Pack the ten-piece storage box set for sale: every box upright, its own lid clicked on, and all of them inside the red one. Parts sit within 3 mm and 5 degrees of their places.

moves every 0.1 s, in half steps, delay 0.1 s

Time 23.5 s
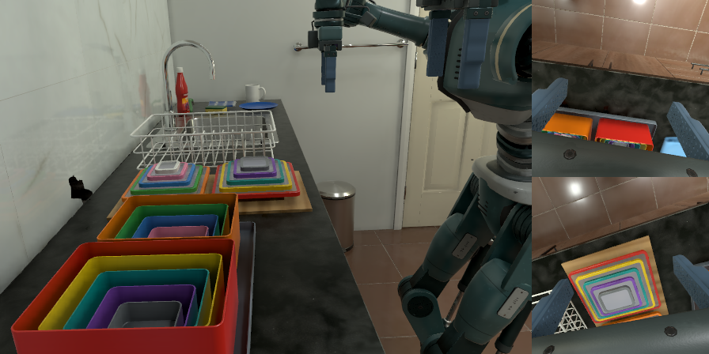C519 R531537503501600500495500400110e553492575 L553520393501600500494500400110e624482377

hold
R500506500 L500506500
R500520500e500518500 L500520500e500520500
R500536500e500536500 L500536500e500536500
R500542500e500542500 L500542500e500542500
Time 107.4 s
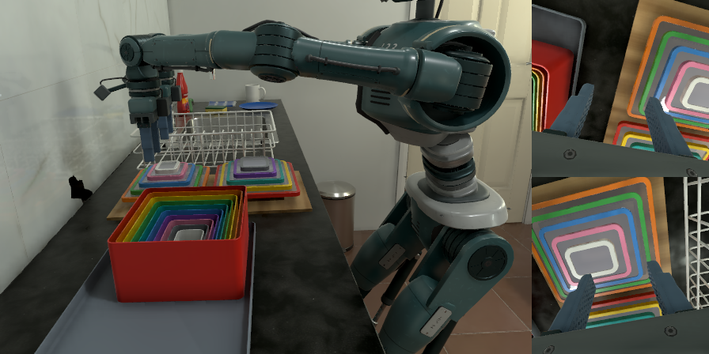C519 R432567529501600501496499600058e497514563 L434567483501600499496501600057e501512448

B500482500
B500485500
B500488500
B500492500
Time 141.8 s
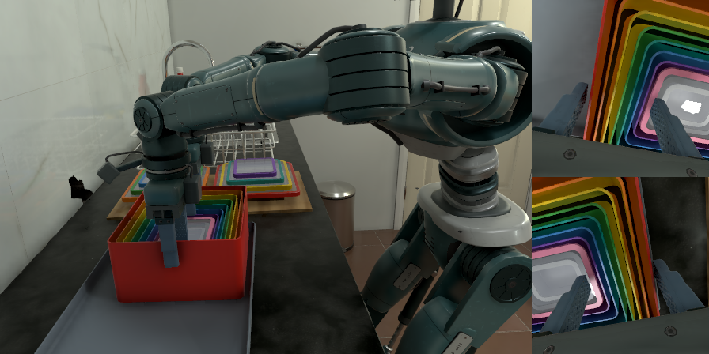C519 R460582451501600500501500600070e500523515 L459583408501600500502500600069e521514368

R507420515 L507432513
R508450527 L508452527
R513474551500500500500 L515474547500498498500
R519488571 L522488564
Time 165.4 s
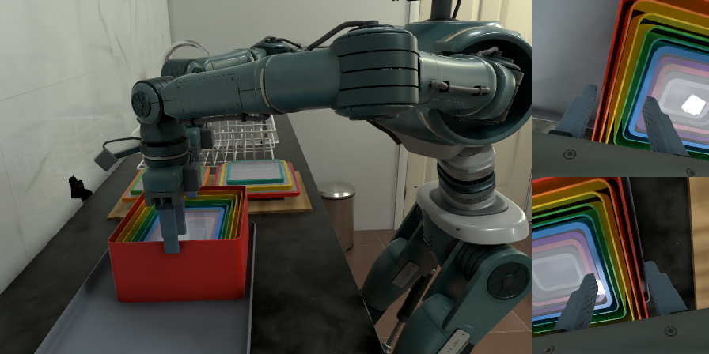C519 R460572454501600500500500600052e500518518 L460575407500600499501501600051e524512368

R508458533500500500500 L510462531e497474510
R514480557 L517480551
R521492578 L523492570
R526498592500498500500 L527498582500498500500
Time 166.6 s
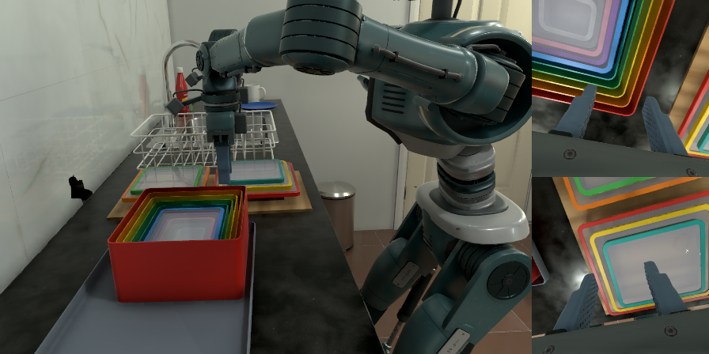C519 R475566508501600500498500600052e507514573 L476570455500600499498501600051e512503388

R529500604 L530500590
R529500604502498498500 L530500590500498500500
R527502602e570506567 L530500588
R526508596e572508561 L530502586
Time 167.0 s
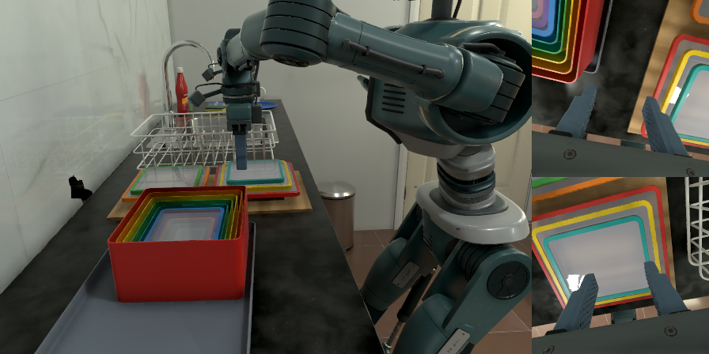C519 R482566531501600500496500600052e521517592 L483570475500600499497501600051e506502403

R525516582e565512548 L527506578502498500500
R516526555 L518508553
R508528529 L510508529
R503518510 L503506510
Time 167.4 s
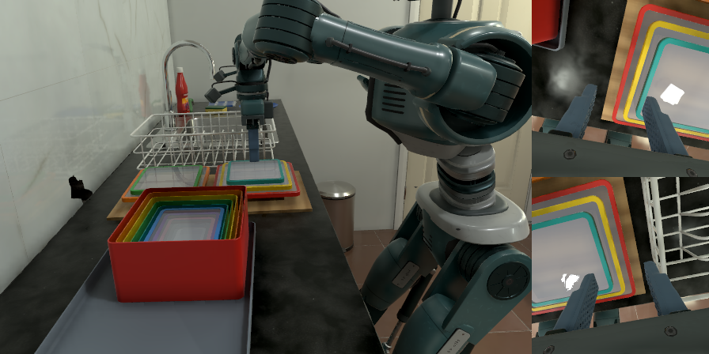C519 R486570547501600500496500600052e535519603 L489571489500600499496501600051e504502416

hold
L500500500
hold
R498504500500500500483 L498504500500500500491
R498526500 L498524500
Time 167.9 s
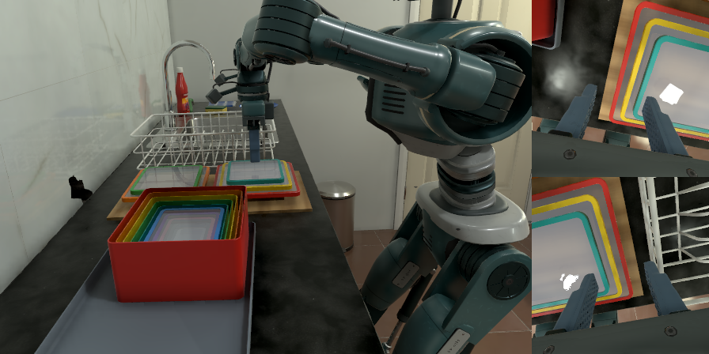C519 R486571547501600500496500600052e536520604 L489572490500600500496500600050e504502418

R498550498500498500500 L498546500500502500500
R498564498 L500562498
R500566500 L500566498
R500554500 L500554500
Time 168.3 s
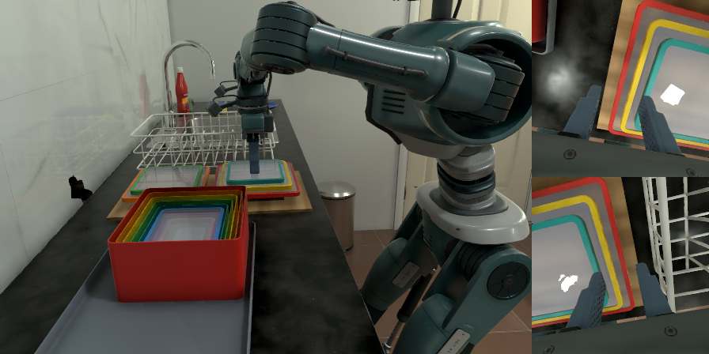C519 R486581547501600500495500600035e536523604 L489580490500600500497500600042e503507418

R500536500 L500536502e497510508
R500516496 L500518504e499500508
R501504492 L500504506e500500506
R501500490 L499500508e500502506
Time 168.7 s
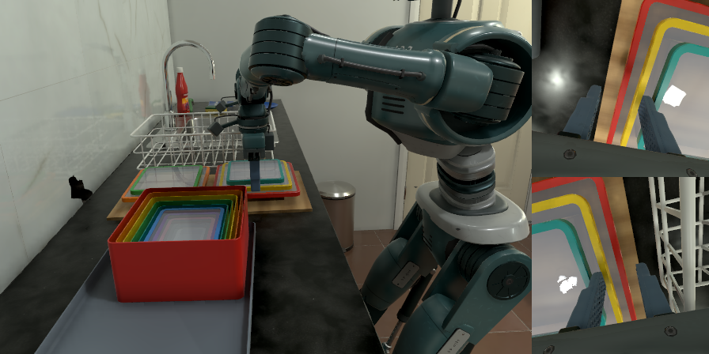C519 R486589547501600500495500600035e535526603 L489589490500600500497500600042e502510420

R501500492 L499500508
hold
hold
R500476494 L500476506
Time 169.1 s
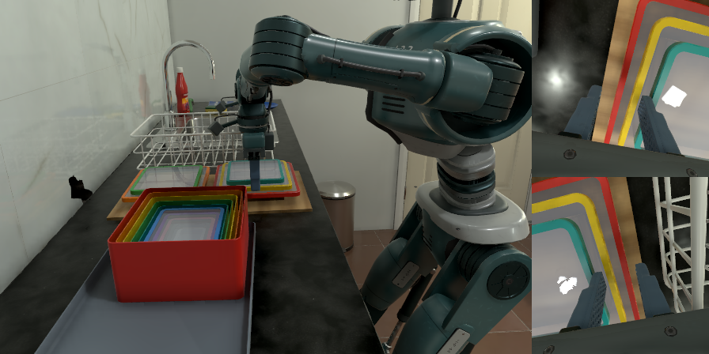C519 R486589546501600501496499600034e534526603 L488589491500600499497501600041e502510421

R501450492 L500448504
R499430484 L496428496
R494424472 L493422484
R487436453e467472478 L488436467
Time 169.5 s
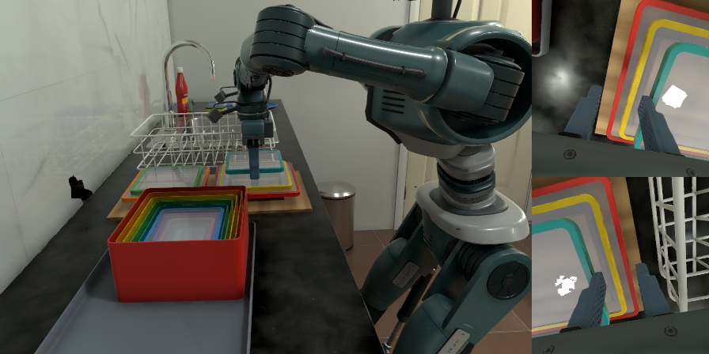C519 R486580545501600501496499600034e534523603 L488580490500600498497502600041e503506419

R484456437498500500500e454472465 L481456449
R478474416 L475474430
R473488402 L470488416502502500500
R471496394496500502500 L466494408
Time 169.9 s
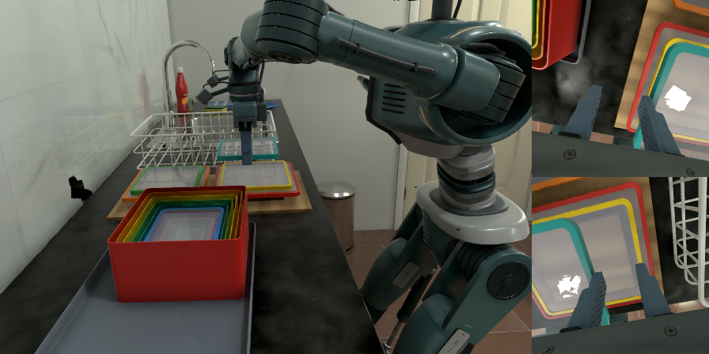C519 R482570533501600501496499600034e524518595 L484570478500600499497501600041e505501408

R471498392496502502500 L468496406
R471498392 L468498406502502500500
R471498394496500500500 L468498406
R471498392 L468498406
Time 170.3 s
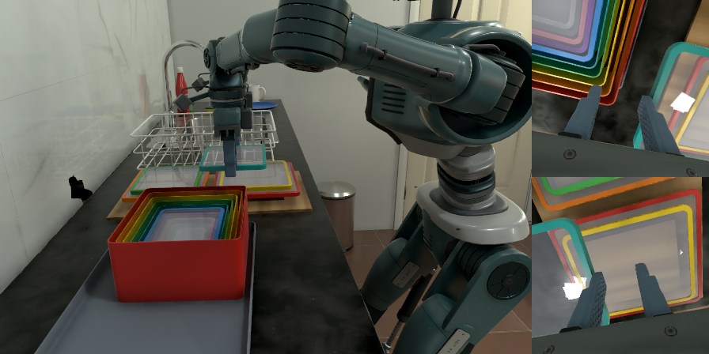C519 R475570509501600502498499600034e507517574 L476570454500600498499502600041e512503387

R471498392 L466498406502502500500e532506442
R471498394498500502500 L466500408e531506450
R471498394496502502500 L466498408e529512454
R473498392 L468498408502502500500e529514458
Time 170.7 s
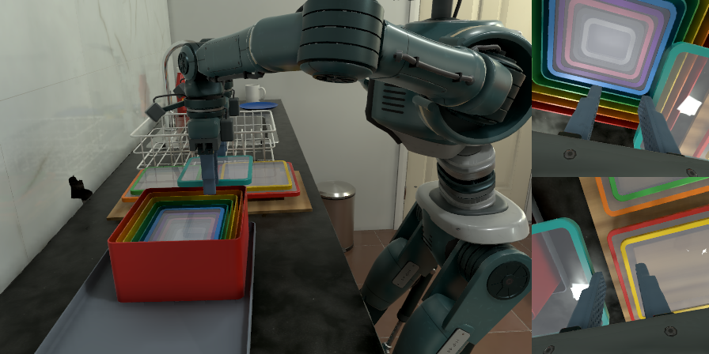C519 R469570490501600502498498600034e501516558 L469570435500600498500502600041e517505378

R473498392496500500500 L468498408e526512464
R473500392 L468500408e524510470
R475502400 L470502414502502500500
R481508421496500502500 L476506434
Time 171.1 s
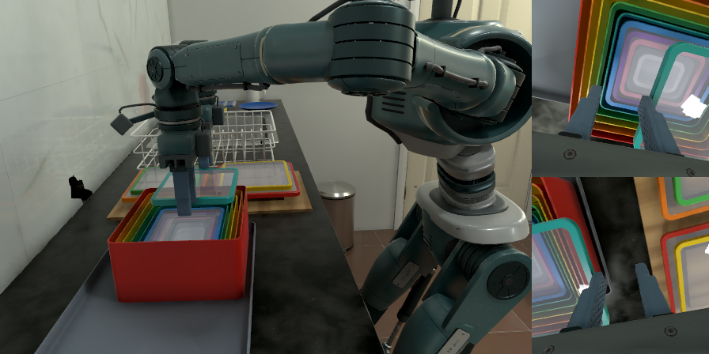C519 R462570466501600502500498600034e498517529 L462570411500600498501502600041e524508369

R488512445 L485512459
R494510470 L493508485
L498502500
hold
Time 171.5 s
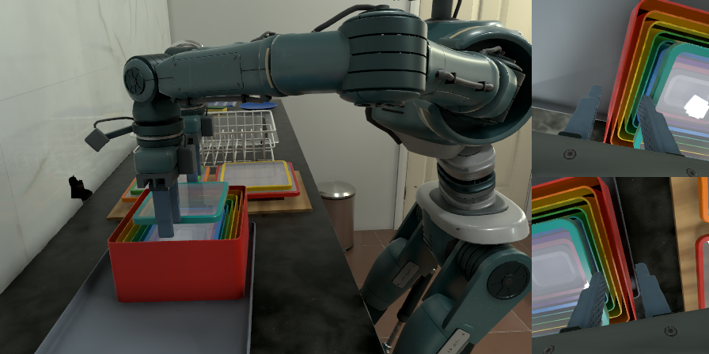C519 R460572457501600501500499600034e499518521 L459572402500600498501502600041e525510368

hold
R501514492498498500500 L502516506
R500528494 L502530506504498500500
R500530494 L502532506
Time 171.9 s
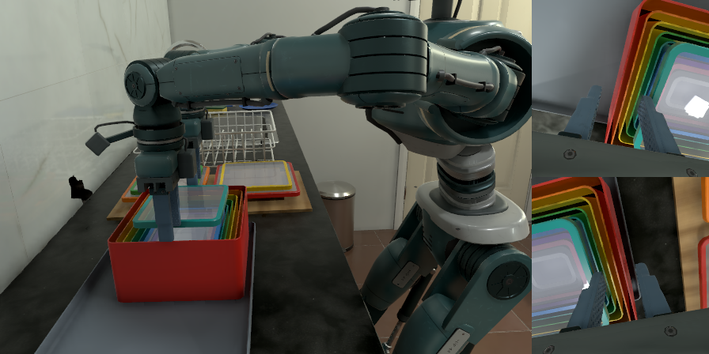C519 R460575457501600502500498600034e499519520 L459574402500600498501502600041e525510368

R500524494 L502526506502500500500
R502518494 L502520506
R502512494 L500514506
R500506494
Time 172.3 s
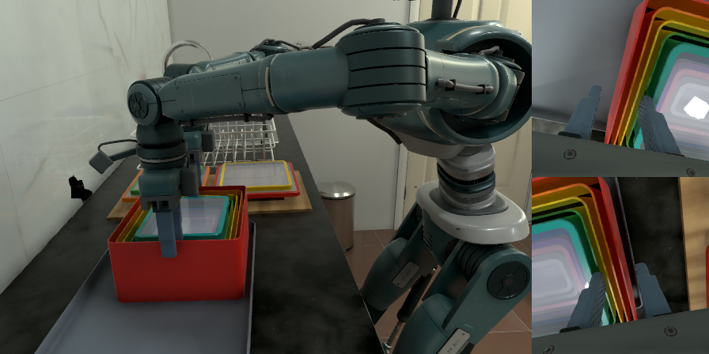C519 R460580457501600501500499600034e499522521 L459580402500600498500502600041e524513367

hold
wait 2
L501500508
R502500496
L500500506
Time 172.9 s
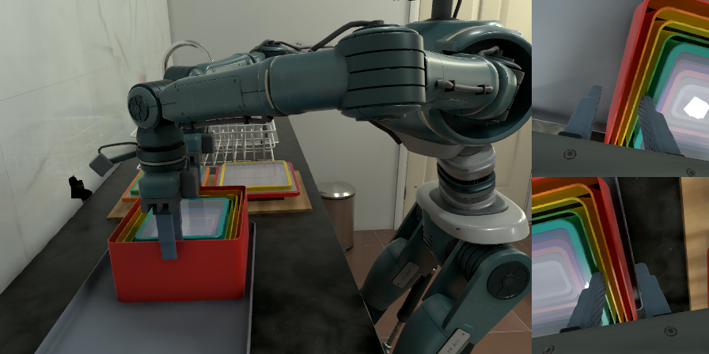C519 R460581457501600501500499600034e499523520 L459580402500600498500502600041e524513367

R500500498 L500500502
R500498500
R500498502 L500498500
hold
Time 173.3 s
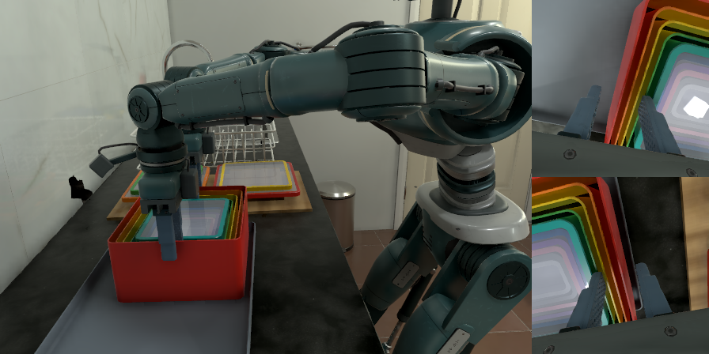C519 R460581457501600501499499600035e499523521 L459580402500600499501501600042e524513367

hold
hold
R500492502 L500492498
R500486502 L500486500
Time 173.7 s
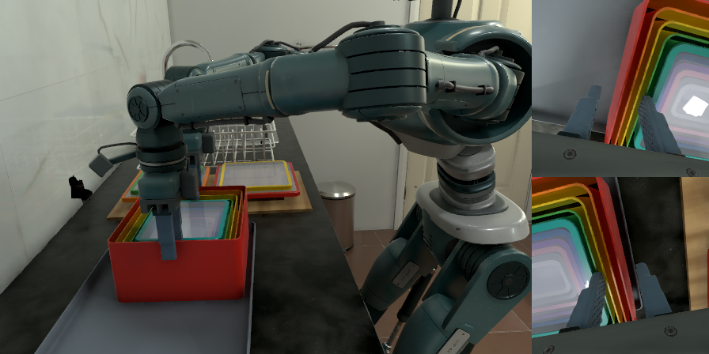C519 R460580457501600500499500600035e499523522 L459580402500600499500501600042e524513367

R500488500 L500488500
hold
hold
hold
hold
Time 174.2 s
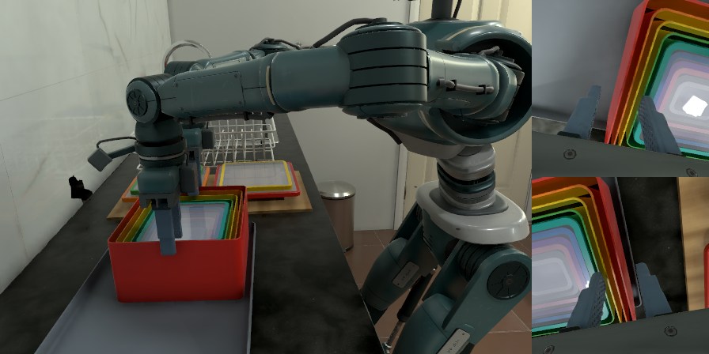C519 R460578457501600500499500600035e499521522 L459578402500600499500501600042e525513367

R503502490500500500508 L501500514
R503504480500502500500 L502502526500502498500
R501508486 L501508520
R500512496 L500514506
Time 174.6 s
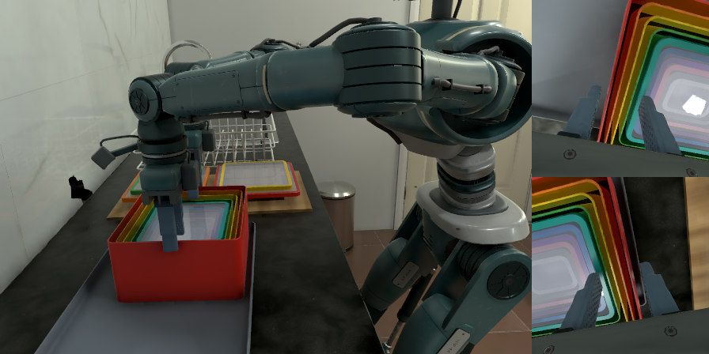C519 R460579455501600500500500600043e499522520 L459579405501600499501501600042e524513368

R500510498 L500510498
hold
L500500498
R498498498 L500500498
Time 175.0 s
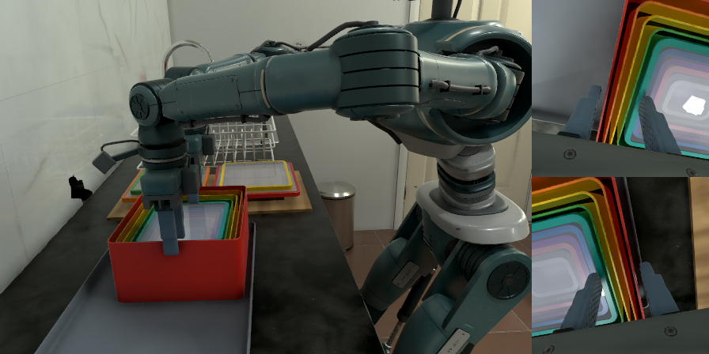C519 R460581454501600500500500600043e499523519 L459580405501600499501501600042e523513368

R498494498 L500496498
R500490500 L500490498
R500492500
R500496500
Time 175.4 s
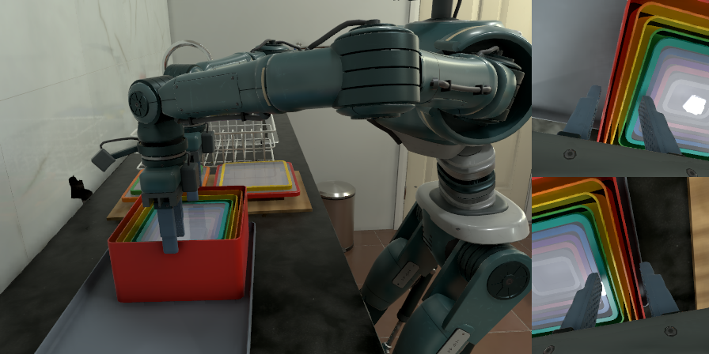C519 R460579454501600500500500600043e499522518 L459579405501600499501501600042e523513368

hold
hold
R500508500 L500508502
R500518502 L500516502
R500522502 L500520502
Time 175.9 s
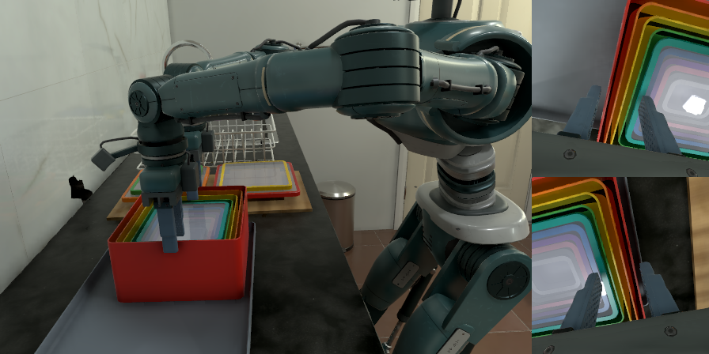C519 R460580454501600500500500600043e499522518 L459579405501600499501500600042e523513368

R500520500 L502520502
R502520500 L502522502500500502500
R500528500 L502528502
R500526500500500498500 L502528502
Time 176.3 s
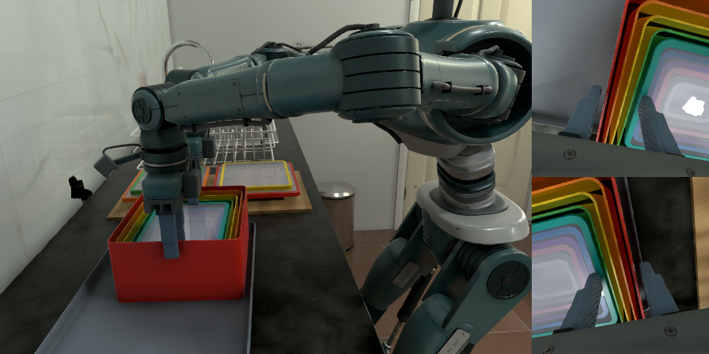C519 R460582454500600499500501600043e499524519 L459582405499600500501500600041e523514368

R500526500
hold
hold
R500502500 L502502500
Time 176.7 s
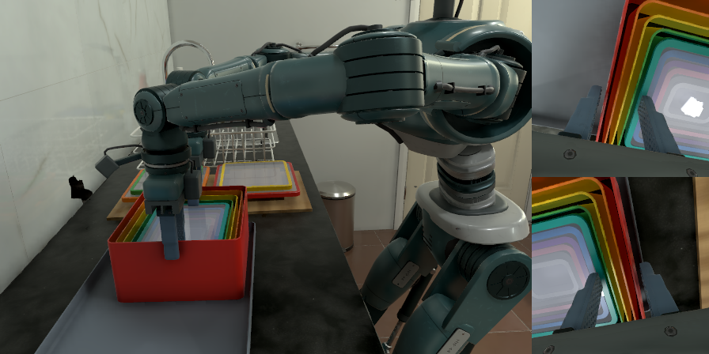C519 R460582454500600498500502600042e499524520 L459582405499600500501500600041e523515368

R500476502 L502478502498500496500e500482504
R500450504 L498452506e499470508
R499436512 L495434514
R490450527 L490450525
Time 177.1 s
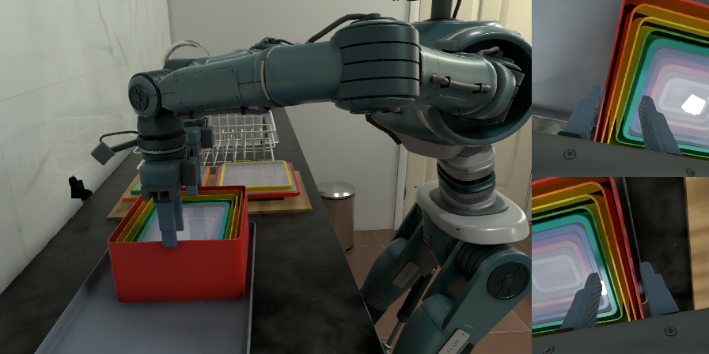C519 R460575455501600499500501600043e499521520 L459575406500600500501500600042e523511368

R481472545 L481472541500498500500
R471488566 L474488556
R464494584500498500500 L469494570
R462496594500496500500 L467496574500498500500
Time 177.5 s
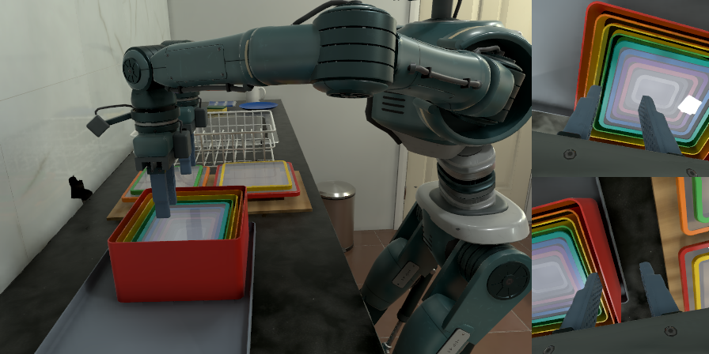C519 R455569467501600499500501600043e498517527 L455569416500600500500500600042e519508375

R459496597 L465496576
R459496597502498500500 L467496576500498500500
R462498596 L467498576
R462498596500498500500 L467496576500498502500
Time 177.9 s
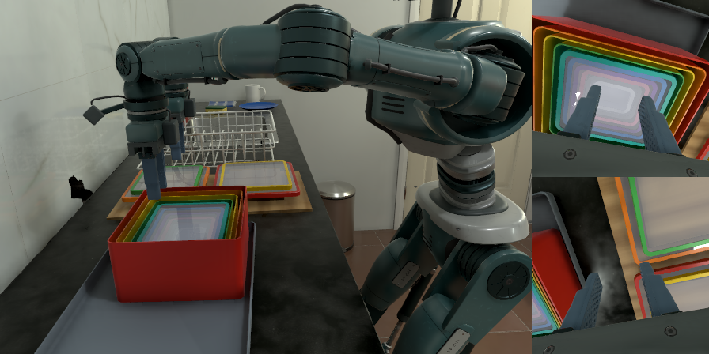C519 R446569488501600500498500600043e498517541 L447568433501600500499500600042e510508389

R459496597 L467496578
R460496596500498500500 L465496580500498500500
R462496590 L465496578
R471498574 L470498566
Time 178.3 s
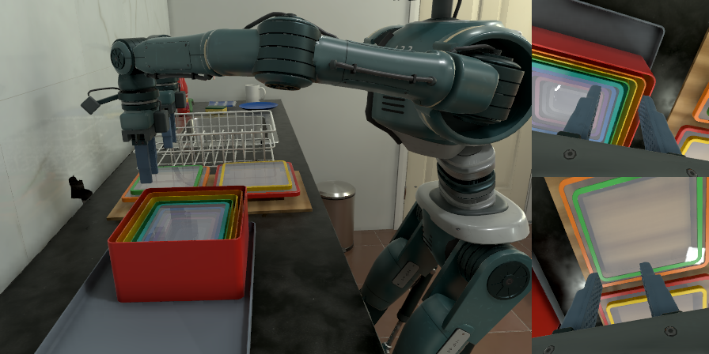C519 R437568509501600499496501600043e499517551 L439567451501600499497501600042e503510408

R481498551502498500500 L477498549500498502500
R490500523 L488498525
R496500506500500500500
hold
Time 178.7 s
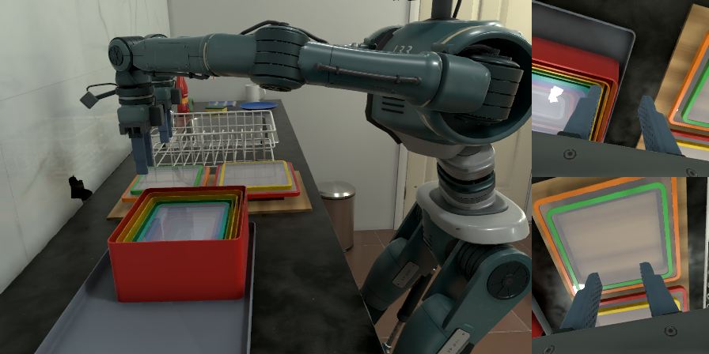C519 R433567519501600500495500600043e500517554 L435567460500600499497501600042e501513423

R500500498
hold
hold
R500500498
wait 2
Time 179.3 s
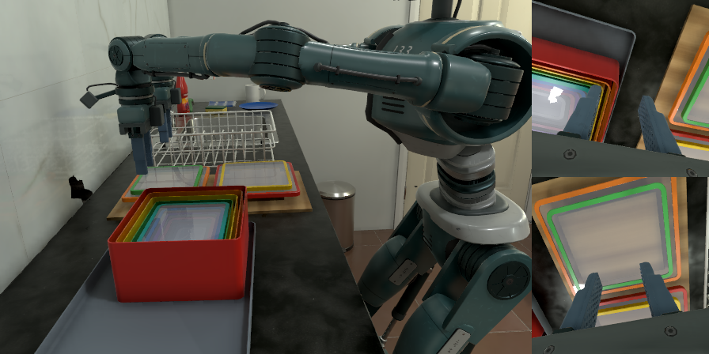C519 R433567519501600500496500600043e500517554 L435567460500600499497501600042e501513423

hold
B500498500
B500493500
B500485500
B500478500
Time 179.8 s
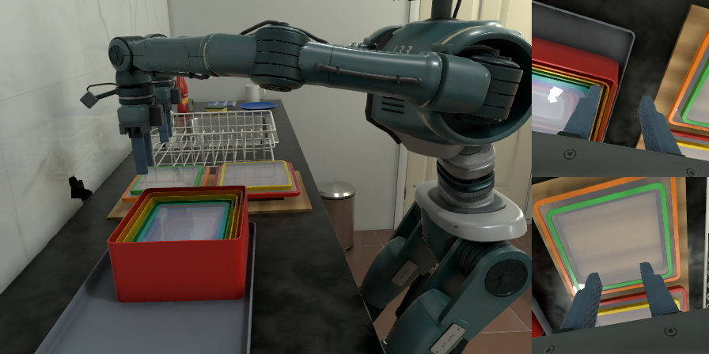C519 R433567520501600500496500600043e499517557 L435567461500600500496500600042e501513426

B500473500
B500470500
B500468500
B500468500
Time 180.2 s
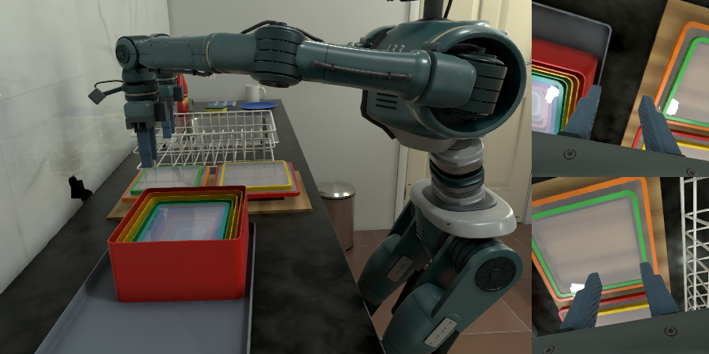C519 R433567531501600500496500600043e499517566 L435567472500600499497501600042e501513436

B500472500
B500476500
B500483500
B500490500
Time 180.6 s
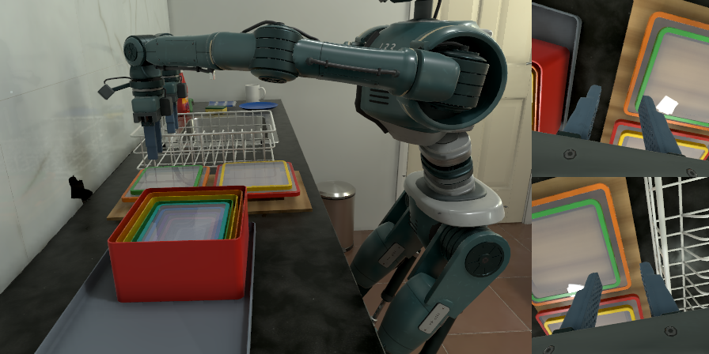C519 R433567545501600500496500600043e499517581 L435567486500600499497501600042e500513450

hold
hold
hold
hold
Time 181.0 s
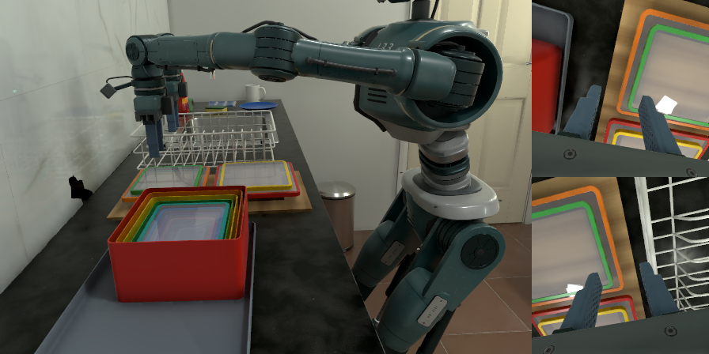C519 R433567546501600500496500600043e499517582 L435567487500600499497501600042e500513451

hold
hold
hold
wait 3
R496522498500500500481 L496522498500500500491
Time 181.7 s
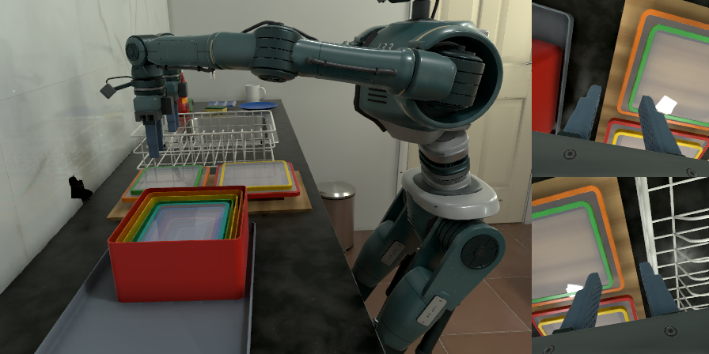C519 R433567546501600500496500600043e499517581 L435567487500600499497501600042e500513451

R494546496 L494546498
R494564498 L494566498
R496570500 L496572498
R500570500 L498570498
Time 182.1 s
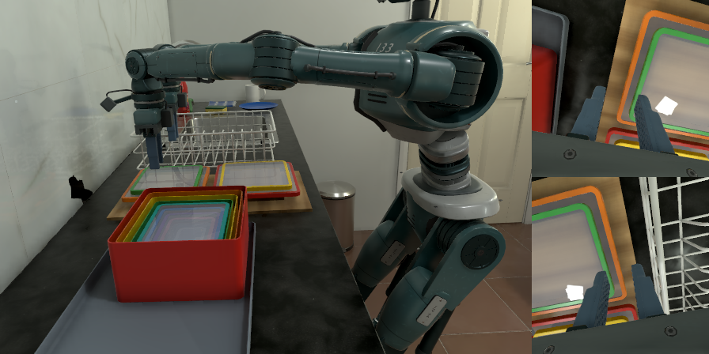C519 R432576546501600500496500600024e498522581 L434576487500600499497501600033e500517451

R500566500 L500566500
R500552502 L500552500
R500532500 L500532500
R500516496 L500516504
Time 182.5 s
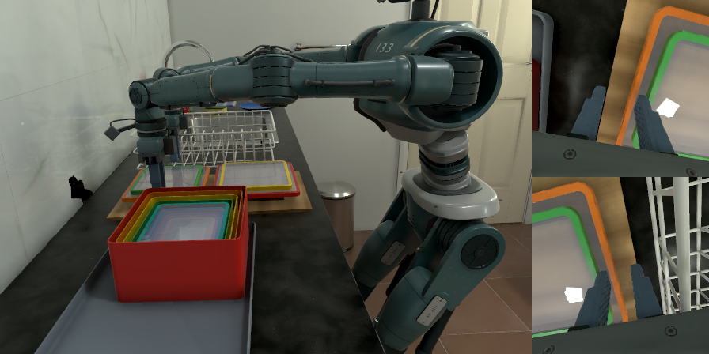C519 R432590546501600500496500600024e498528580 L434590487500600499497501600033e499525452

R499504492 L499504508
R499500492 L499500510
R501498492 L499498508
L500500506
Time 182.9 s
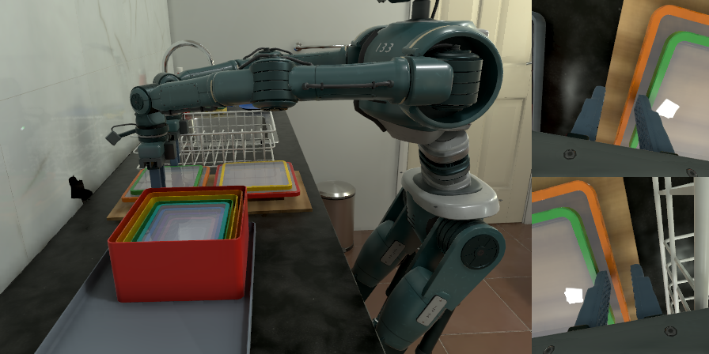C519 R431592545501600500496500600023e498530579 L434592488500600499497501600033e499526453

R501498492
L502500506
hold
R501494492 L502496506
R501474492 L502474506
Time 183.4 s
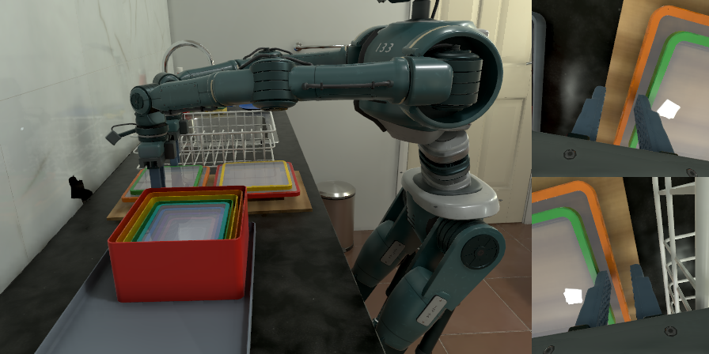C519 R431592545501600501496499600023e498529579 L434592488500600499496501600033e499526454

R503448492 L502448506
R505426488 L502426502
R507414482 L506416496
R512426467 L513426483
